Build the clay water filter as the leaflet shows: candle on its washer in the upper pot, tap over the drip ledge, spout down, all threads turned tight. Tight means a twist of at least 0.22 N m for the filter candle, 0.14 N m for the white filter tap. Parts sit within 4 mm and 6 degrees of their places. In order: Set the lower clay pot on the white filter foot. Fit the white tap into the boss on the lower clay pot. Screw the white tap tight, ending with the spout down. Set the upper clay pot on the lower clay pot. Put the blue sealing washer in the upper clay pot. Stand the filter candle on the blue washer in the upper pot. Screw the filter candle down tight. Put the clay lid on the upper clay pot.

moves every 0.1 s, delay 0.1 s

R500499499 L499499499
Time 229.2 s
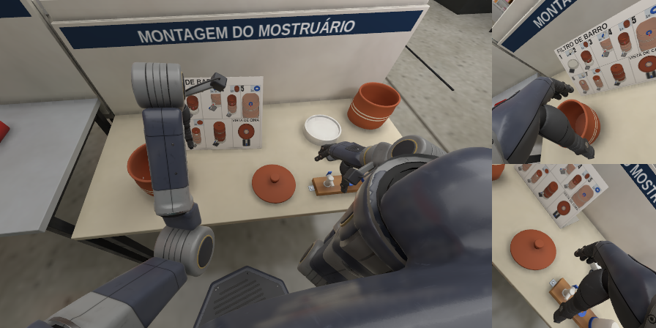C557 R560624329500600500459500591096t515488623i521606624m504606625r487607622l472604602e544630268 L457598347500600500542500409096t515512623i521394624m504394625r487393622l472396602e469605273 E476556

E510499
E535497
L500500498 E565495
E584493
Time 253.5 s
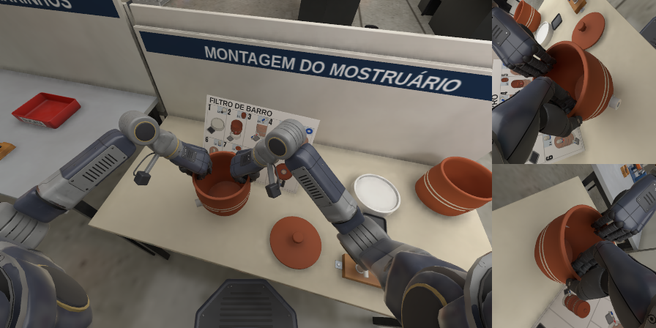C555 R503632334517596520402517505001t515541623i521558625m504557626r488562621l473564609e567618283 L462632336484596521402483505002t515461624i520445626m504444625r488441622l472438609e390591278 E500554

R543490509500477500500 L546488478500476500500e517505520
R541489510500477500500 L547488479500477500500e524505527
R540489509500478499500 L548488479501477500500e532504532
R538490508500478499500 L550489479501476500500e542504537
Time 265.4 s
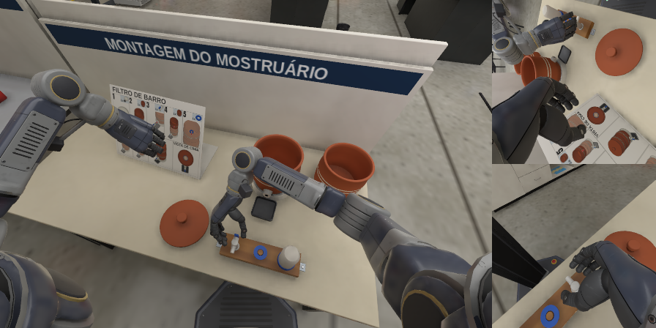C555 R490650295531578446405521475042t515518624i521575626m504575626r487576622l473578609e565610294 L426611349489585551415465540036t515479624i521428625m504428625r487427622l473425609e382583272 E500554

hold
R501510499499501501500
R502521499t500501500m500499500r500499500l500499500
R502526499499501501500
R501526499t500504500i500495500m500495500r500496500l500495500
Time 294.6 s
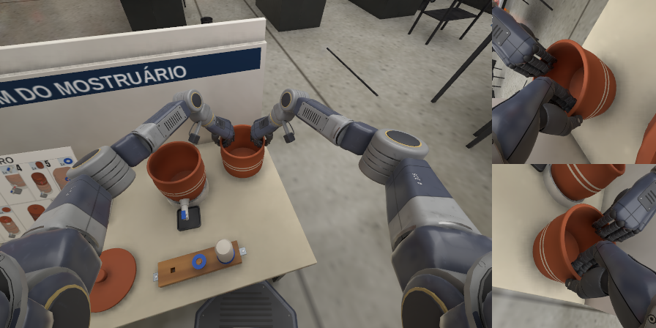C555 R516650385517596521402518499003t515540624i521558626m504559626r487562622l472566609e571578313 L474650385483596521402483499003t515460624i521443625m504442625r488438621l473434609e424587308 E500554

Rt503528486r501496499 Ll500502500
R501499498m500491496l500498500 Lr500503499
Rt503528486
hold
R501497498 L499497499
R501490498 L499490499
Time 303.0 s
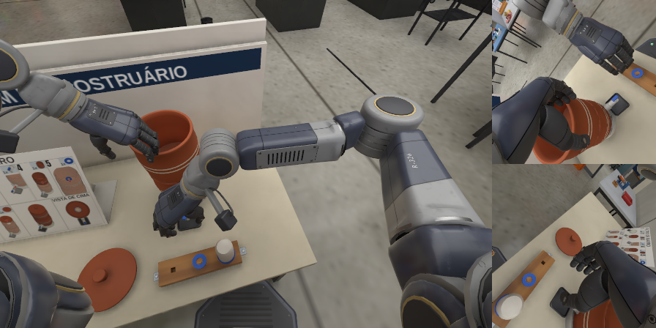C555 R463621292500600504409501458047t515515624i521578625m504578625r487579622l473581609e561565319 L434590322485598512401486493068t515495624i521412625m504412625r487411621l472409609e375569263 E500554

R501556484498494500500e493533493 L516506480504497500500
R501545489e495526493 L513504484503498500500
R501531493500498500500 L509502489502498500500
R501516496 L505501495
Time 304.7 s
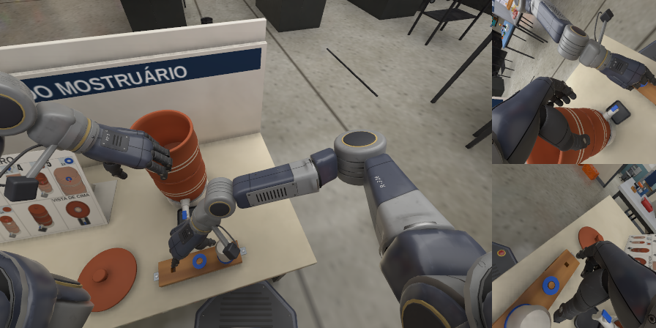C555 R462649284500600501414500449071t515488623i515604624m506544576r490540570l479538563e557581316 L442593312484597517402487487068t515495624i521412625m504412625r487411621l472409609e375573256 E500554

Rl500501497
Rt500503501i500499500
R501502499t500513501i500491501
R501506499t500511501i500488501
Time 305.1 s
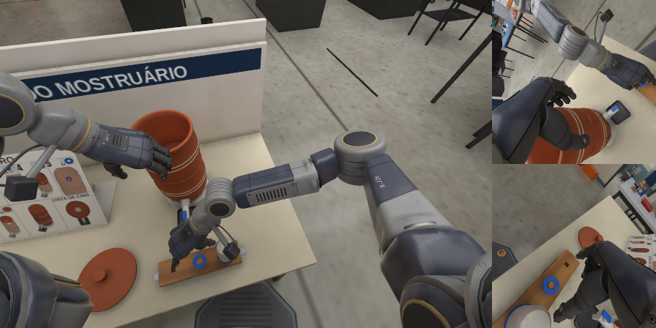C555 R462649284500600501414500449069t515489623i515602625m506544574r490540567l479539560e557581316 L442593312484597517402487487068t515495624i521412625m504412625r487411621l472409609e375573256 E500554

R501508499t500512500i500489500
R501508499t500508496i500490492
R501508499t500511490i500489485
R501508499t501513484i501490485
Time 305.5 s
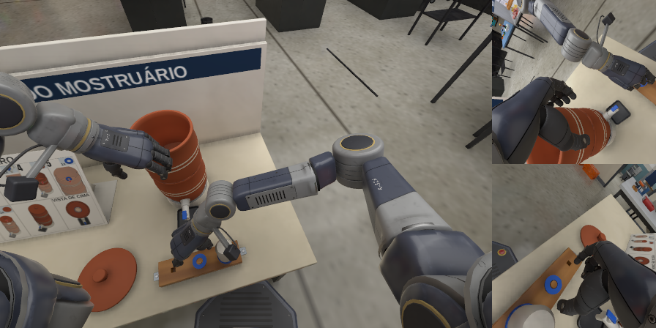C555 R462653284500600500414500449045t515505623i515586622m506544574r490540567l479539560e557583315 L442593312484597517402487487068t515495624i521412625m504412625r487411621l472409609e375573256 E500554

R500508499t501509495i500499502m500500499r500501499l500500499
R500509499t499500497i500499496m500500499l501500500
R501509499t500502495i500497495
R501508499500500500500t500505492i501493490m500500499r500500499l500500499e499502499
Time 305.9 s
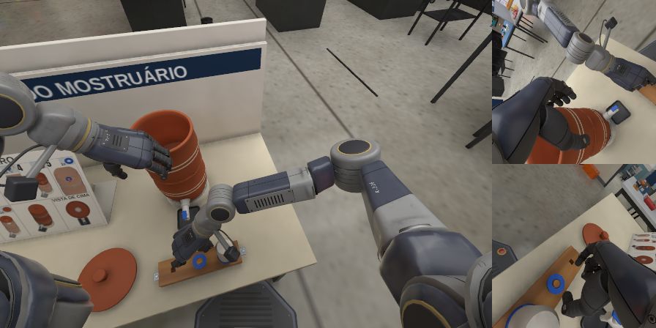C555 R462657284500600500414500450033t515514614i516580614m506544574r490540566l479539559e557585314 L442593312484597517402487487068t515495624i521412625m504412625r487411621l472409609e375573256 E500554

R501508499t500499499i500501500m500500501r499500500l499500500e498502499
R501508499t500502500i500498499m500500499r500500499l500500499e499505498
R501508499t500498499i500502500m500500501r500500501l500500501e500505498
R501508499e499504498
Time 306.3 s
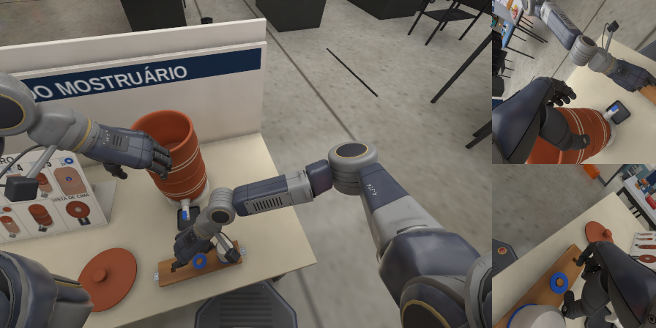C555 R462661284500600500414500450029t515516610i516577609m506544573r490540565l479539559e556587313 L442593312484597517402487487068t515495624i521412625m504412625r487411621l472409609e375573256 E500554

R501509499e499505498
R501512499e499507497
R501516499e498509495
R501520499e498511494
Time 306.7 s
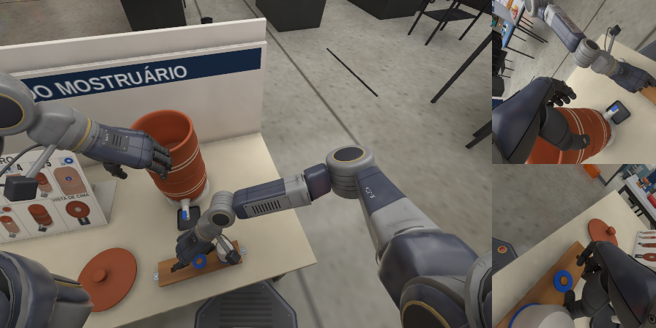C555 R462666284500600500414500449030t516516607i516578608m506544574r490540566l478539560e556589312 L442593312484597517402487487068t515495624i521412625m504412625r487411621l472409609e375573256 E500554

R501520499
R501515499
R501508499
R501503499
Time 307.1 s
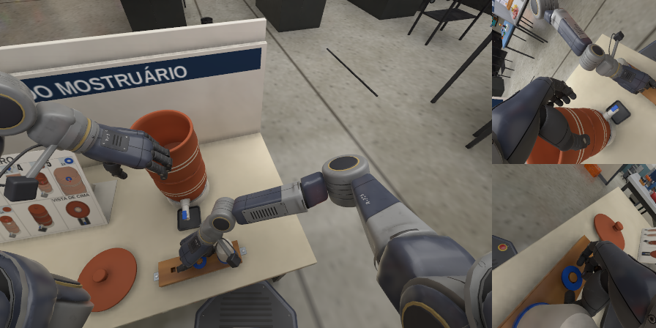C555 R462674284500600500414500450030t516516607i516578608m506544574r490540566l478539560e555594310 L442593312484597517402487487068t515495624i521412625m504412625r487411621l472409609e375573256 E500554

hold
Rt500501500
Rt501505500i501496500
Ri500496500
Rt501505500i501495500
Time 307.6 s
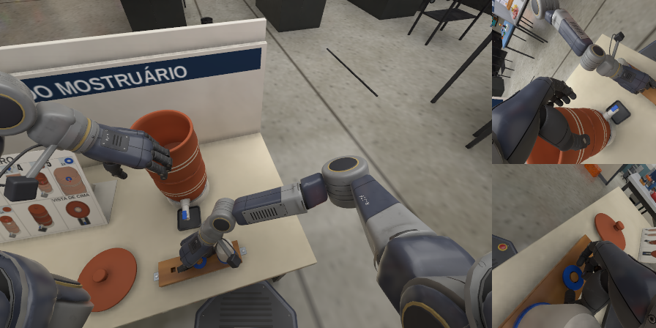C555 R462674284500600500414500450027t516518607i517576608m506544574r490540566l478539560e555594309 L442593312484597517402487487068t515495624i521412625m504412625r487411621l472409609e375573256 E500554

Ri500495500
Rt500502500i500495500
Rt500499499i500498499
Rt500502498i501497498m500500498r500500498l501500498
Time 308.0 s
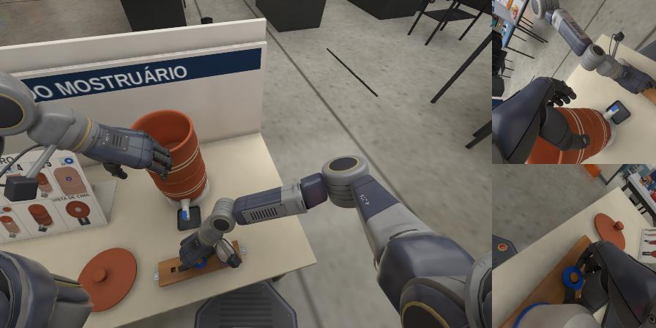C555 R462674284500600500414500450023t517520607i516572608m506544574r490540566l478539560e555594309 L442593313484597517402487487068t515495624i521412625m504412625r487411621l472409609e375573256 E500554

Rt500503498m500500497r500500497l501500497
Rt500505499i501495499
Rt500506499i501494499m500500497r500500497l501500497
Ri501493498m500500497r500500497
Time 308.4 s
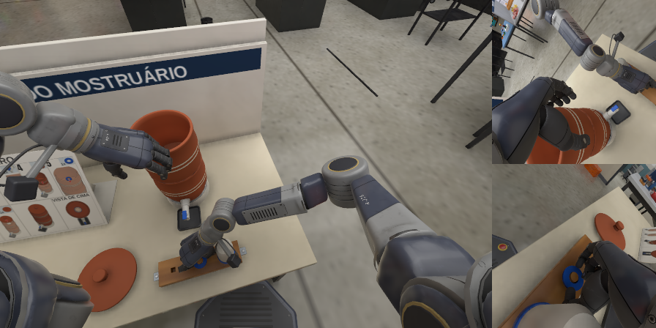C555 R462674284500600500414500450023t517520607i517573608m506544571r490540564l479539557e555594309 L442593312484597517402487487068t515495624i521412625m504412625r487411621l472409609e375573256 E500554

Rt500507498i501493498m500500497l500500498
Rm500500497r500500497l500500498
hold
Rm500500497r500500497l500501498
R500500499
Rm500500497r499501498l500501498
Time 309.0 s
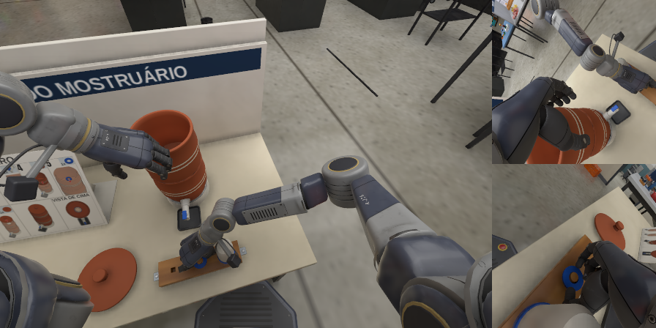C555 R462674284500600500414500450023t517520607i517573608m506544566r491540559l479540553e555594309 L442593313484597517402487487068t515495624i521412625m504412625r487411621l472409609e375573256 E500554

hold
hold
R501493500m500501498r500501499l500501499 L502499495
R501485500 L504498489499501500500
R500477499e502487507 L509496476498503499500
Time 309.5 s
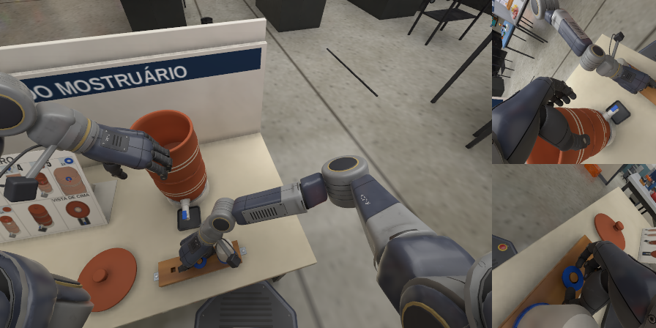C555 R462673284500600500414500449023t517520607i517573608m506544564r490541557l478540552e555594309 L442593312484597517402487487068t515495624i521412625m504412625r487411621l472409609e375573256 E500554

R501470501500501500500r500501499l500501499e503482509 L514494464496504499500
R502458511499503500500e510478510 L516495461495504500500
R503447523498505501500e516475510 L516497465495504500500
R504443530497506501500e517474509 L516499472496503500500
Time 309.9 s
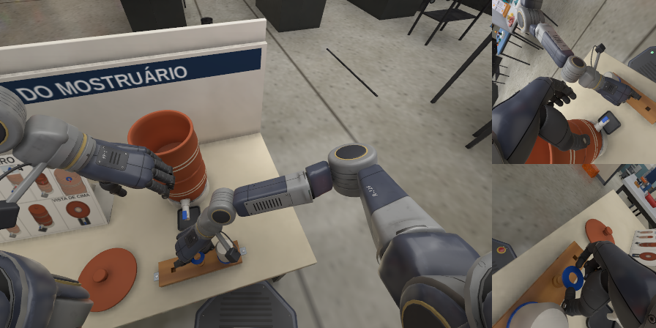C555 R462660286500600500413500451023t517520607i517573608m506545562r490542556l478542551e557587313 L447591299486598513401487492068t515495624i521412625m504412625r487411621l472409609e374572253 E500554

R503442533497507501500e515474507 L515501478496503500500
R501442533497509501500e511474506 L515502483497503500500
R499443533498510500500e507472506 L515504486497502500500
R497443533498511500500e502470506 L515507487497502500500
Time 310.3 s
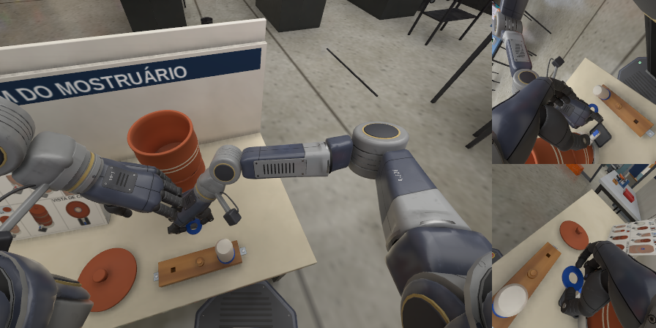C555 R463634300497600496408496462023t517520607i517573608m506545562r490542556l478542550e564575317 L453591288486599509401486498068t515495624i521412625m504412625r487411621l472409609e374571255 E500554

R496443533498512499500e500471505 L516510489497502500500
R493444534499513498500e493467505 L517514492498501500500
R489446535499515498500e488464505 L520519495498501500500
R484450536500518496500e479464503 L523529498498501501500
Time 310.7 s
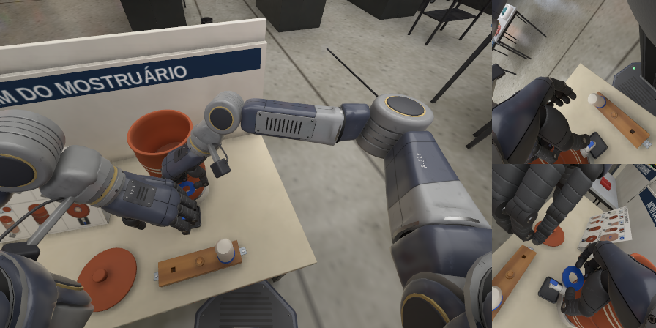C555 R461608316498600494402497479023t517520607i517573608m506545562r490542556l478542550e563560319 L460596284486599505401486501068t515495624i521412625m504412625r487411621l472409609e375570261 E500554

R480456539502520494500e470463501 L527539501498500501500
R477469539503520494500e464468499 L529548505498499501500
R475483539504519493500e460477496 L528555507
R476496539506517494500e459486495 L527558508500499500500
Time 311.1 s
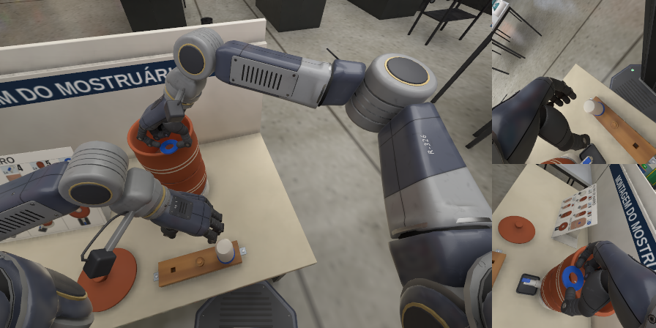C555 R452590333504600495400505508023t517520607i517573608m506545562r490542556l478542550e552545319 L471613285484599500401484502068t515495624i521412625m504412625r487411621l472409609e380574274 E500554

R479504536506513494500 L525556508501498500500
R484506527505509496500 L520544506501499501500
R490507518504506497500 L514531504
R496505509 L508516502
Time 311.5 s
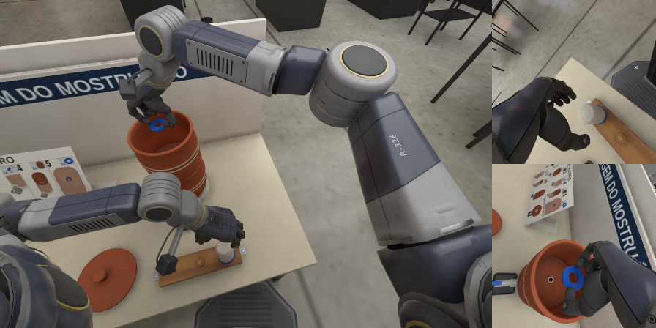C555 R443590348512599499405512529023t517520607i517573608m506545562r490542556l478542550e535541317 L481636288483598500402483500068t515495624i521412625m504412625r487411621l472409609e389586281 E500554

R500502502
hold
hold
R501500499501500500500 L501500500500499500500i500499500m500499500
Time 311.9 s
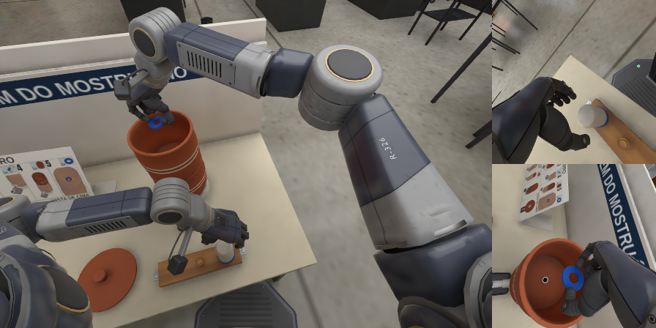C555 R441591351514599501406513532023t517520607i517573608m506545562r490542556l478542550e532542316 L483640289483599500401483500068t515495624i521412625m504412625r487411621l472409609e390589281 E500554

Lt500504501i501494501m501497500r500507499l500502501
Lt500510501i502492501m501491501r501530489l502518502
Lt500515499i502486499m502486500r502547466l506544490
Lt500513498i502491499m502485500r502540450l507551464
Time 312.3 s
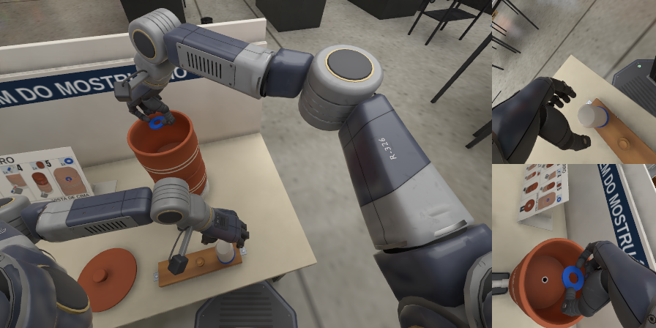C555 R441591351514599502406513532023t517520607i517573608m506545562r490542556l478542550e532542316 L483641289483599500401483499077t515499625i522406626m504409626r488421619l473414610e390589281 E500554

Li501492499r502519457l504532451
Li501496499m501495499l500508464
Ll500498485
Lr500500498
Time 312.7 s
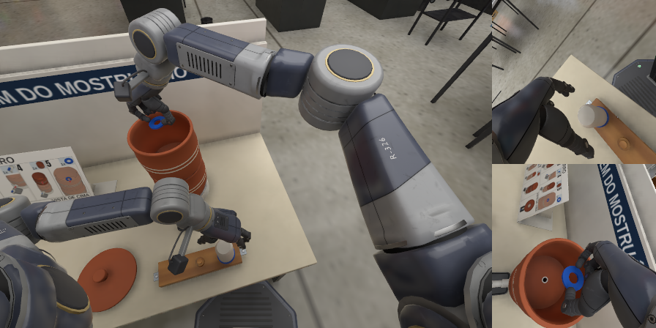C555 R441591351514599502406512532023t517520607i517573608m506545562r490542556l478542550e532542316 L483641289483599500401483499096t515512623i524395625m506394626r490460568l479462565e390589281 E500554

L501501498t500492501i500508500m500508500l501500496
L501505498t500488501i500512500m500513500r500500499
L501508499t500487501m500513500
L500509499t500491500i500501500m500506500
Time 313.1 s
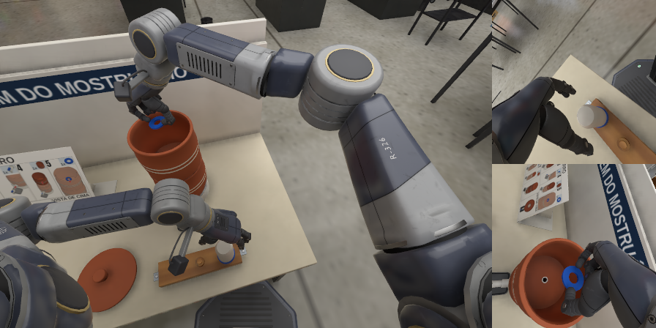C555 R441591351514599502406512532023t517520607i517573608m506545562r490542556l478542550e532542316 L483642289483599500401483500088t514505624i524404626m506401625r490460566l479461560e390589280 E500554

Rt501507498r500501500 L501509499t501493501i500503501m500503501r500500499
L501510499t500496500i500504500m500503500r499500500
L501515499t500494500i500504500r500500499
L501521498t500487500i500505500m500506499r500500498l500499498
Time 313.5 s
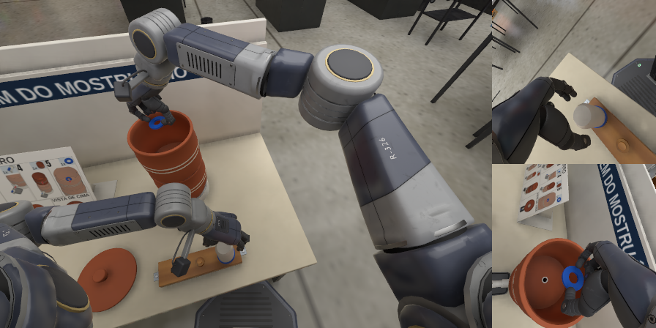C555 R441591351514599502406512532023t517520607i517573608m506545562r490543556l478542550e532542316 L483646289483599500401483499072t515495625i524409626m506408626r490460566l479461559e390591279 E500554

L501521499t500499500i500501500m500501500r500500501l500499500
L501516499t500504500m500501500r500500501l500500501
L500509499
L501504499
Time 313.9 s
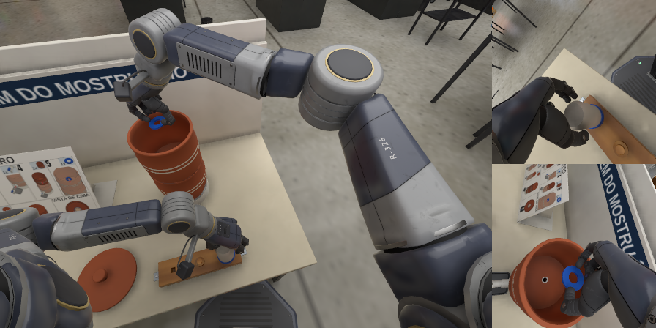C555 R441591351514599502406513532023t517520607i517573608m506545562r490543556l478542550e532542316 L483655289483599500401483500064t515491625i524412626m506411625r490460566l479460559e391593277 E500554

hold
L501499499
Lt500496500i500504500m500505500
hold
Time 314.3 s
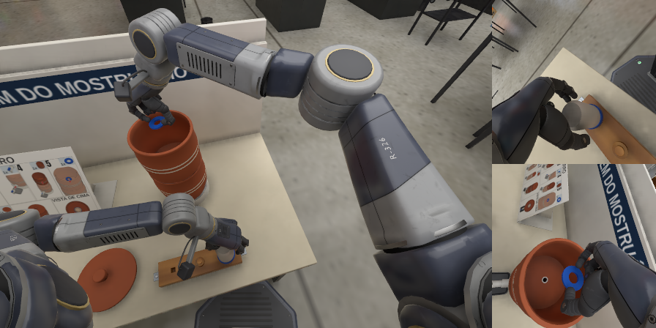C555 R441591351514599502406512532023t517520607i517573608m506545562r490543556l478542550e532542316 L483656289483599500401483500068t515495625i524412626m506411625r490460566l479461560e391594277 E500554

Li500505500m500505500
Lt500496500i500505500m500505500
Lt500496500i500505500m500505500
Li500505500m500505500
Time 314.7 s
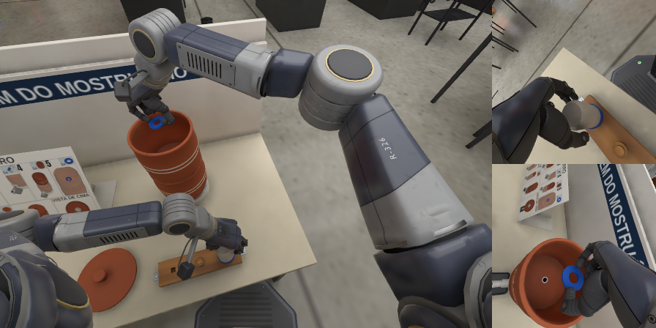C555 R441591351514599502406512532023t517520607i517573608m506545562r490543556l478542550e532542316 L483655289483599500401483499057t515490625i524418626m506418625r490460566l479461560e391594277 E500554

Lt500496500i500505500m500505500
Lt500496500i500505500m500505500
Lt500496500i500502500m500499500
Li500502500m500501500
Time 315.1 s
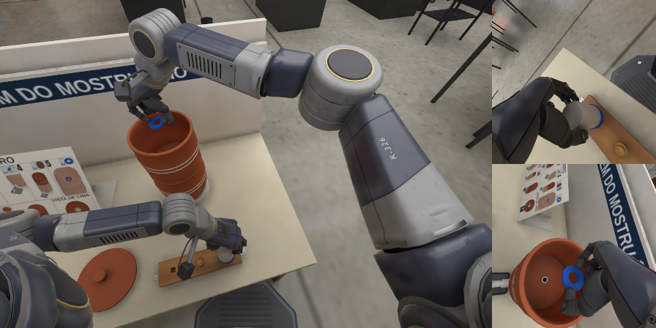C555 R441591351514599502406512532023t517520607i517573608m506545562r490543556l478542550e532542316 L483655289483599500401483499049t515487625i524423626m506423625r490460566l479461560e391594277 E500554

Lt501487498i499506499m500505498r500500498l500500498
Lt502480496i499510498m500511497r500500497l501500497
Lt502479496i499511498m500511497
Lt501479496i499513498m500512497r500500497l501499497
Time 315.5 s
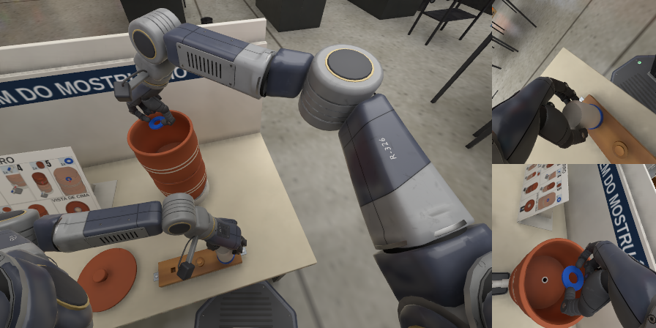C555 R441591351514599502406513532023t517520607i517573608m506545562r490543556l478542550e532542316 L483656289483599500401483499046t515484624i524423625m506423625r490460564l479461558e391594277 E500554

Lr500500497
Ll501500498
Lr500500497l500500498
L501496499
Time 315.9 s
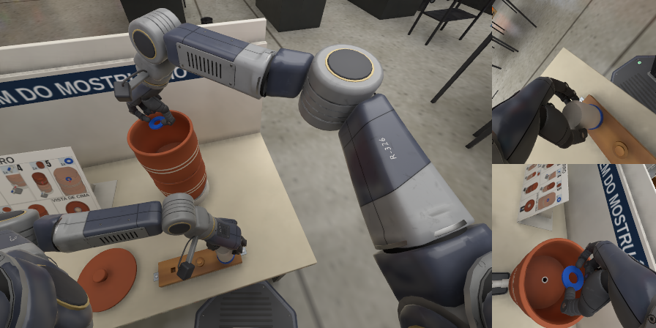C555 R441591351514599502406512532023t517520607i517573608m506545562r490543556l478542550e532542316 L483656289483599500401483499046t515484624i524423625m506423625r490460561l479460555e391594277 E500554

L501489499r500499497l500500498
R501499499 L501477499
L501466499t502479496r500499498l500499498
R500499500500501500500 L501463499
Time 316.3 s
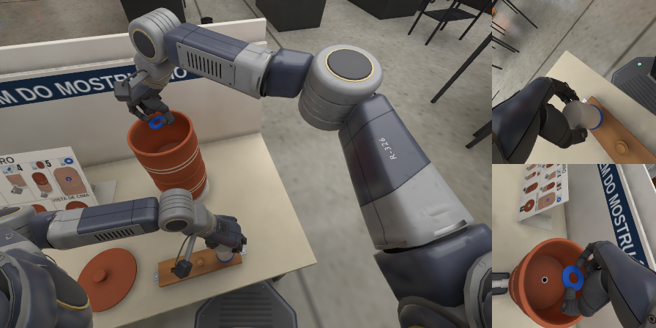C555 R441591351514599502406512532023t517520607i517573608m506545562r490543556l478542550e532542316 L483649289483599500401483499046t515484624i524424625m506423625r490459558l479460553e390592278 E500554

R499499502 L501469498
R499499502501501500500 L501480498r499499499l500499499
L500492499
L501498499
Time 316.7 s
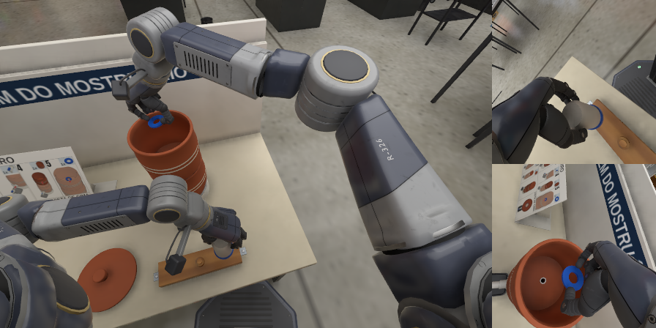C555 R440591352514599502407512533023t517520607i517573608m506545562r490543556l478542550e530542316 L483637289483599500401483499046t515484624i524424625m506423625r490459557l478459551e390588281 E500554

Lr500498499
hold
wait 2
L501500500
hold
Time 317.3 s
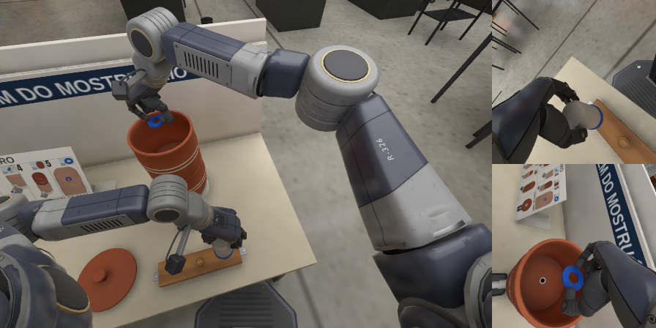C555 R440591352514599502407512533023t517520607i517573608m506545562r490543556l478542550e530542316 L483637289483599500401483499046t515484624i524424625m506423625r490457556l478458551e390588281 E500554

hold
hold
R500508499500500499500
R499519499
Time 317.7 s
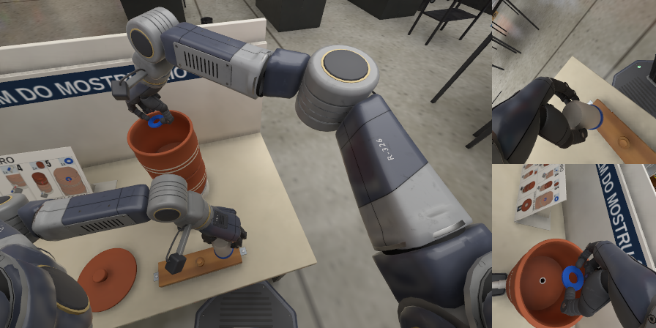C555 R440591353514599502407512533023t517520607i517573608m506545562r490543556l478542550e530542316 L483637289483599500401483499046t515484624i524424625m506423625r490457556l478458551e390588281 E500554

R499531499e498512501
R500539499
R501541498500501500500
R502542498
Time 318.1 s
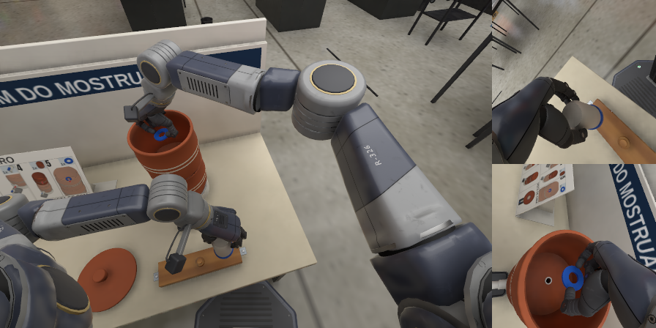C555 R440606353515599502407514533023t517520607i517573608m506545562r490543556l478542550e529547316 L483637289483599500401483499046t515484624i524424625m506423625r490457556l478458551e390588281 E500554

R501541499
R501539499
R501530499e495516499
R501521499e498508498
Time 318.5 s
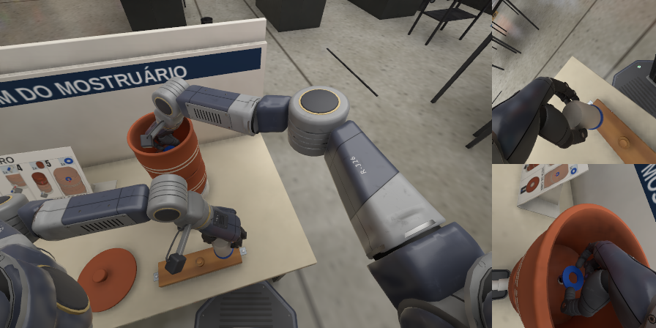C555 R440624353515599502407514534023t517520607i517573608m506545562r490543556l478542550e529558316 L483637289483599500401483499046t515484624i524424625m506423625r490457556l478458551e390588281 E500554

R501515498
R502512498
R501509499
R501506500
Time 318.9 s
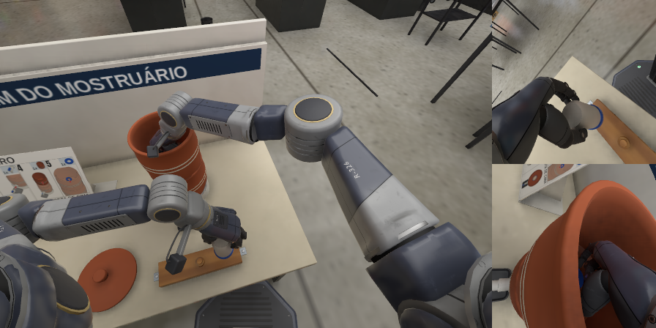C555 R440631352515599502407514534023t517520607i517573608m506545562r490543556l478542550e528561316 L483638289483599500401483499046t515484624i524424625m506423625r490457556l478458551e390588281 E500554

R502502499
R503500498 Lt503478496m500511498
R504500498
R504500498t500505499i500494498
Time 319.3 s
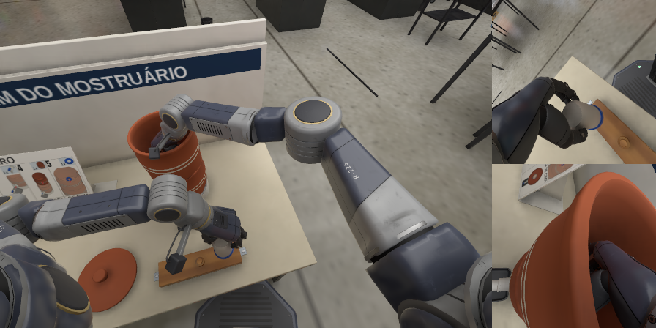C555 R440632353515599502407513534023t517520607i517573608m506545562r490543556l478542550e528562316 L483638289483599500401483499046t515484624i524423625m507423625r490457556l478458551e390588281 E500554

Rt500502500i500498500
Rt500499500i500501500
Rt500498500i500502500
Rt499496500i500504500
